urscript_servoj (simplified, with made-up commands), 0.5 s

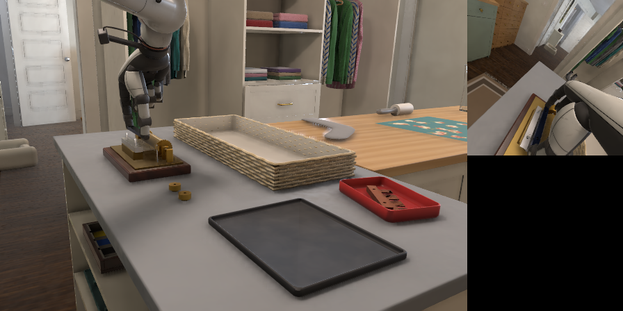R joints 12 22 78 14 74 -91, 707 -6 98, -1 0 -100, 69 73 -1, 68, tips 21 5 177, 22 125 178, 9 64 89, -15 61 80, -31 59 72. Torso joints 369. Camera -135 -503 287, 92 28 -26, 29 -96 2
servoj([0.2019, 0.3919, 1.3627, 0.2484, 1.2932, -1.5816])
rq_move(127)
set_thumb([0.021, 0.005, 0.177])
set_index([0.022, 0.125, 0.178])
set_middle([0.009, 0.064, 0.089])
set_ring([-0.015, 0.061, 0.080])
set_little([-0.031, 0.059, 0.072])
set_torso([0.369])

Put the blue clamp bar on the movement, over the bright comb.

servoj([0.1880, 0.3546, 1.4214, 0.2616, 1.2563, -1.5644])
rq_move(156)
set_thumb([0.022, 0.017, 0.177])
set_index([0.022, 0.113, 0.178])
set_ring([-0.015, 0.061, 0.079])
